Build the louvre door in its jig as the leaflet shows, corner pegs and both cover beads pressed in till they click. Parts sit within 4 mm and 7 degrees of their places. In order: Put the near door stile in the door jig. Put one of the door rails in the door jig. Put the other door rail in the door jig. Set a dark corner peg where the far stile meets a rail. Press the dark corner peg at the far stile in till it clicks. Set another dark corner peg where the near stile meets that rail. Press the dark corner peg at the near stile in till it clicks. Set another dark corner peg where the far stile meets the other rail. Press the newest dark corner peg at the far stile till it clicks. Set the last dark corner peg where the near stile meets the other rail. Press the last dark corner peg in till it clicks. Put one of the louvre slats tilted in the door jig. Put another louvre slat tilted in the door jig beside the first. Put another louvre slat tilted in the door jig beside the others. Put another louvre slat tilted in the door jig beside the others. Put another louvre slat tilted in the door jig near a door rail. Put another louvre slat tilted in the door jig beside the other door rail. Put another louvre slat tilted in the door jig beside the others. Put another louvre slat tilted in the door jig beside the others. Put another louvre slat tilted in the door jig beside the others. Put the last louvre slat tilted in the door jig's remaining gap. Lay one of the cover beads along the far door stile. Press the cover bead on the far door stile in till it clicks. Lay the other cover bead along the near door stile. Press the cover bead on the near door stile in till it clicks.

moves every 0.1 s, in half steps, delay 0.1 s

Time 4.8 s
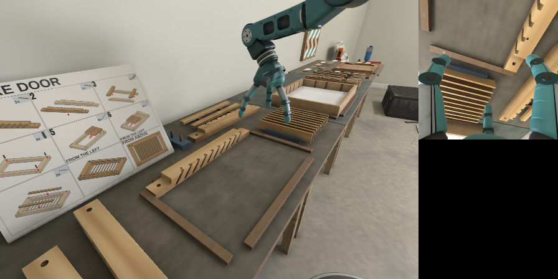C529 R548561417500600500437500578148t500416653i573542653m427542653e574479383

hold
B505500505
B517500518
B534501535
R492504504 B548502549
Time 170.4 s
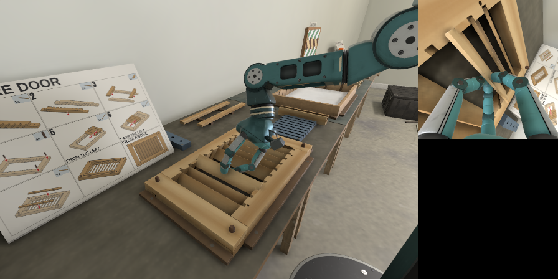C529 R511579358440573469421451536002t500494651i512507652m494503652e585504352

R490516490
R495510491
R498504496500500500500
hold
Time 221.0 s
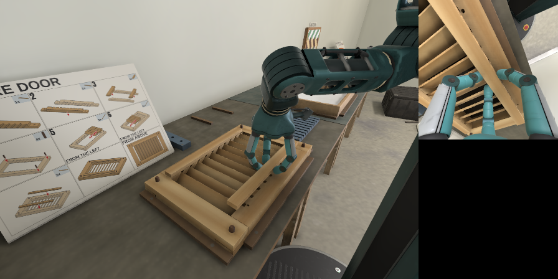C529 R535573356500600501482501402026t500481652i523513653m484509651e596509354

hold
hold
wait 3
R504500495498500499500
R506502492497500495500
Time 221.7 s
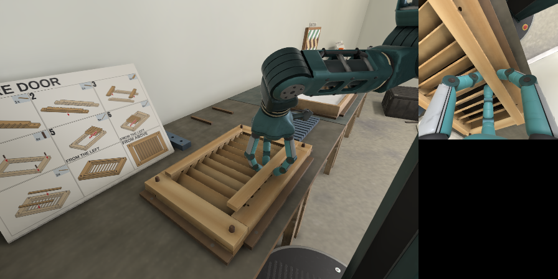C529 R535573356500600500482500402026t500481652i523513653m484509651e596509354

R510504490495500491500
R509504492495500491500
R508502493
R502502497500500497500
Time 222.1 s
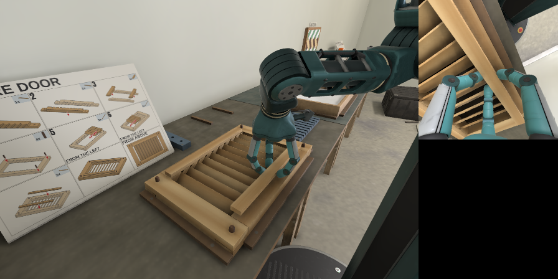C529 R537574354505600496482497402026t500481652i523513653m484509651e595509354

R501504498
R500506500
R500506500
R500506500
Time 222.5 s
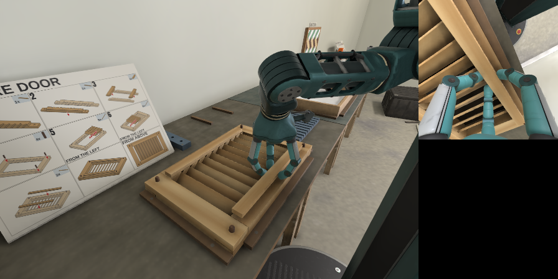C529 R537575354506600497482498402026t500481652i523513653m484509651e594509354

R500504500
hold
hold
R500500500
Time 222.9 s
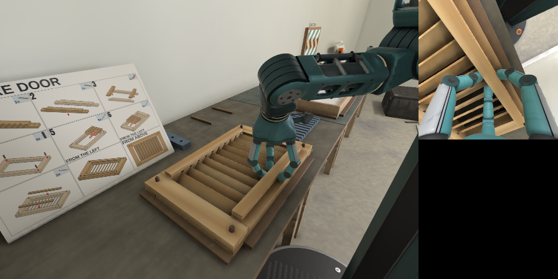C529 R537576354506600497482498402026t500481652i523513653m484509651e594509354

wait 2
Rt500503498i490494496
R500498500t500498500i495497498m499501500
R500496500t500492501i500500499m493504501
R500496500t500490501i502501499m491505501
R500492500502500504500t500491501m491505501
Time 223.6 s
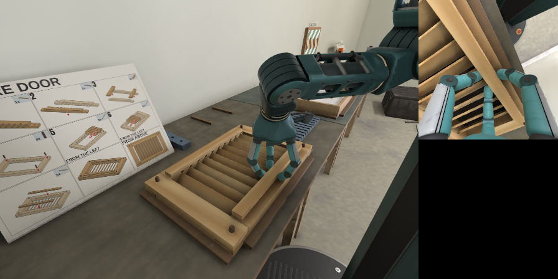C529 R537575354506600497482498402035t500474652i524514652m479512652e594509354

R500488500504500508500i502501500
R503486500504500508500t500499500m498501500
R501486498504500508500t500504500i498499501m503498500
R508490493t500506500i496498500m505497500
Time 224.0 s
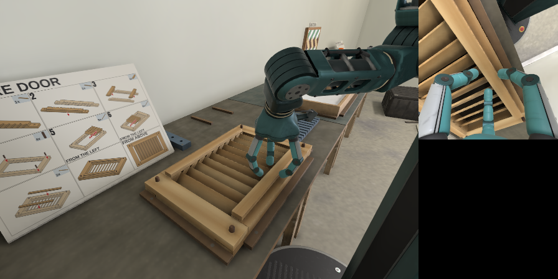C529 R537572354501600499482499402042t500471653i525515652m474515653e597509355

R513496490t500506500
R511498493t500506500i495497500m505497500
Rt500506500i496497500m505497500
Rt500506500i496498500m505497500
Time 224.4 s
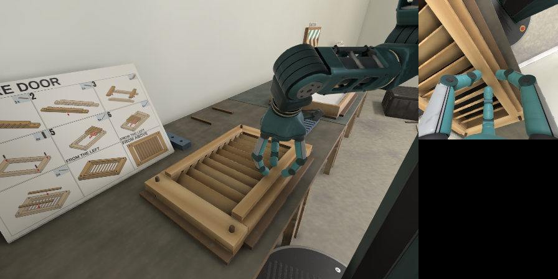C529 R539572352500600500482500402028t500479653i520512653m480511653e598508356

Rt500506500i495497500m505497500
Rt500506500m505497500
Rt500506500i495497500m505497500
Rt500506500i495497500m505497500
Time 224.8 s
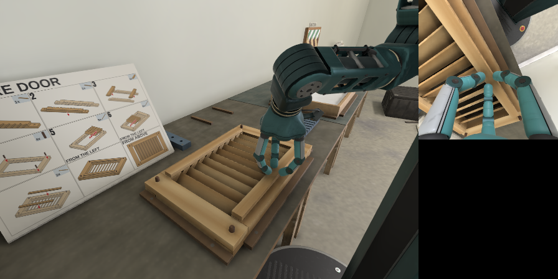C529 R539572352500600500482500402015t500486653i515509653m486508653e598508356

R500500500502500501500t500506500i495497500m505497500
Rt500506500i495497500m505497500
Rt500506500i495497500m505497500
Ri495497500m505497500
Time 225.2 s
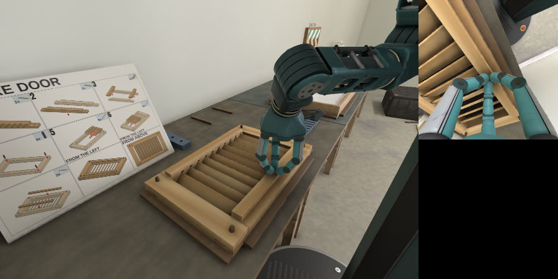C529 R539572352499600500482500402002t500493653i510506653m491505653e598508357

Ri495497499m505497499
R500502500t500504498i496498498m505497497
R500506500t500505497i495497497m506496496
R500512497
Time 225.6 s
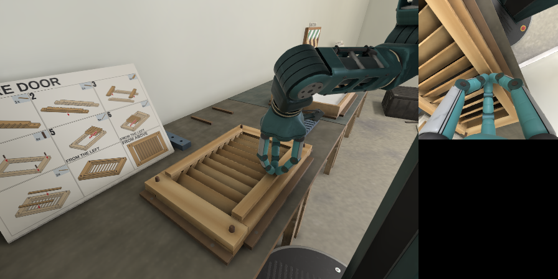C529 R539572352499600500482500402000t500494654i508505653m493504653e598508357

R500518497t500517490i480488486m521488485
R501524498t500529480i467481471m534480470
R500530497t500534473i462478460m540477459
R500532497t500533474
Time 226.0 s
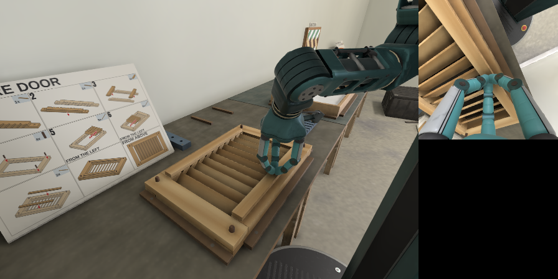C529 R539573353499600501482501402000t500495652i506503652m494503652e598508357

Ri463479461m538478460
R496500499500500500500i463479462
Rm538478461
hold
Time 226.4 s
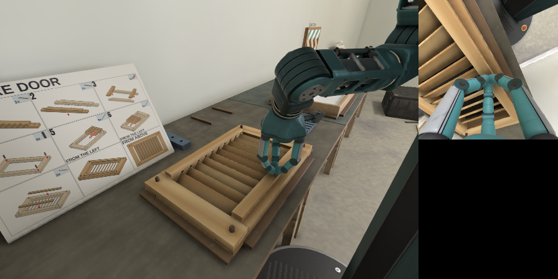C529 R539573353499600502482501402000t500495652i506503652m495503652e598508357

hold
hold
R503492500498500499500t500530477i466480465m536479464
R500484500t500509491i484491485m517490484
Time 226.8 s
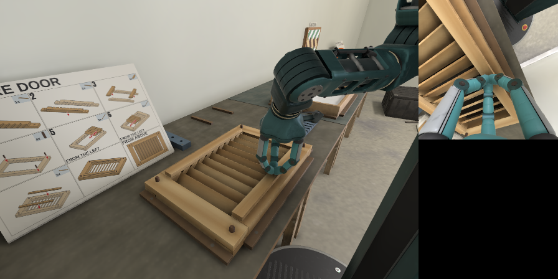C529 R539572353499600501482501402000t500495652i506503652m495503652e598508357

R491472508497500500500t500482499i515509499m485509499
R482466519497498500500t500463501i531518501m469518501
R472462526i531518503m469518503
R466464527503500500500t500478501
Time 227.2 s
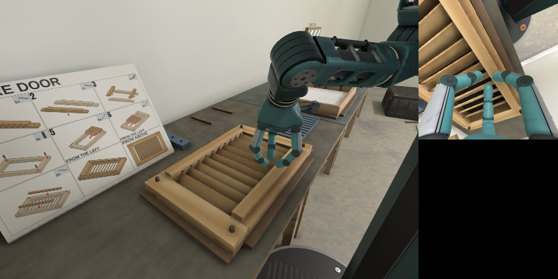C529 R536566356499600499483499402051t500464653i529517652m472516653e597509354

R470472522504502501500
R479484514
R489492507
hold
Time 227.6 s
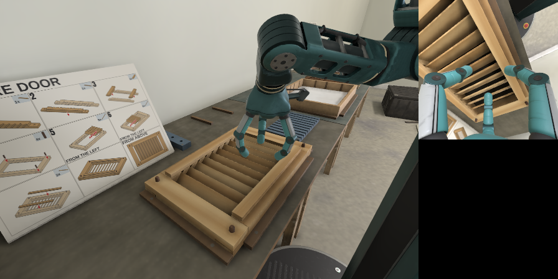C529 R531562359499600501482501402069t500457652i537522652m463521653e594509352

hold
hold
hold
hold
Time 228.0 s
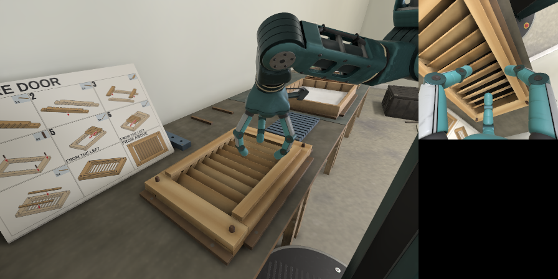C529 R531561359499600501482501402070t500457652i537522652m463521653e593509352

hold
hold
hold
hold
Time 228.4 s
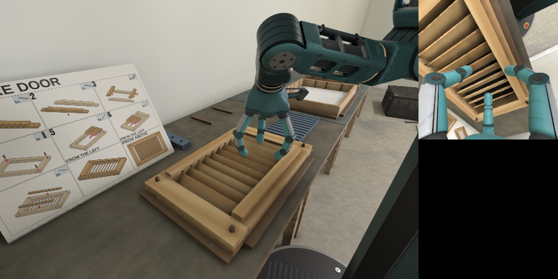C529 R531561359499600501482501402070t500457652i537522652m463521653e593509352

hold
hold
hold
hold
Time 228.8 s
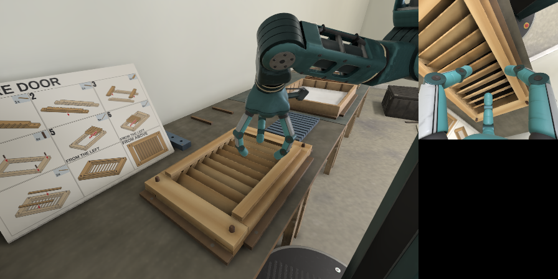C529 R531561359499600501482501402070t500457652i537522652m463521653e593509352

done
